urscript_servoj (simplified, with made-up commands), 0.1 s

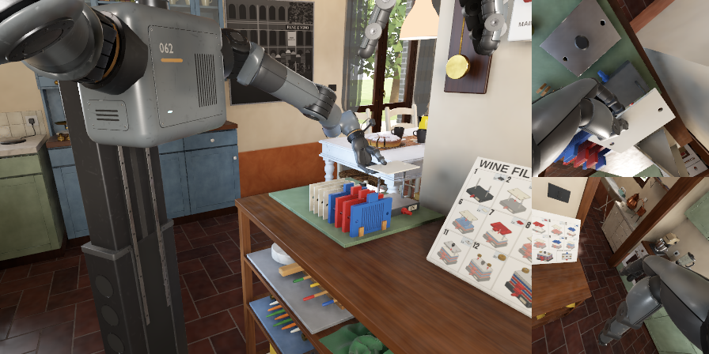R joints 70 65 -32 103 -112 96 -135, 554 -145 521, 0 0 -100, 100 0 0, 96, tips 17 -13 122, 29 106 123, 6 107 125, -18 107 121. L joints 49 40 133 58 139 102 -142, 437 648 166, 78 -60 -17, 11 -14 98, 0, tips 16 -40 123, 24 -54 124, 6 -54 124, -13 -54 121. Torso joints 853. Base. Camera 569 -582 499, -42 86 -30, 90 43 -3
right: servoj([1.2257, 1.1313, -0.5657, 1.8027, -1.9471, 1.6804, -2.3555])
right: rq_move(0)
right: set_thumb([0.017, -0.013, 0.122])
right: set_index([0.029, 0.106, 0.123])
right: set_middle([0.006, 0.107, 0.125])
right: set_ring([-0.018, 0.107, 0.121])
left: servoj([0.8597, 0.6908, 2.3253, 1.0058, 2.4313, 1.7749, -2.4810])
left: rq_move(255)
left: set_thumb([0.016, -0.040, 0.123])
left: set_index([0.024, -0.054, 0.124])
left: set_middle([0.006, -0.054, 0.124])
left: set_ring([-0.013, -0.054, 0.121])
set_torso([0.853])
set_base([0.000, 0.000, 0.0000])

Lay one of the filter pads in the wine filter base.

left: servoj([0.8333, 0.6983, 2.3468, 0.9538, 2.4325, 1.7534, -2.4765])
left: rq_move(253)
left: set_thumb([0.022, -0.073, 0.105])
left: set_index([0.022, -0.033, 0.114])
left: set_middle([0.006, -0.045, 0.119])
left: set_ring([-0.013, -0.051, 0.119])
set_base([0.000, 0.000, -0.0001])
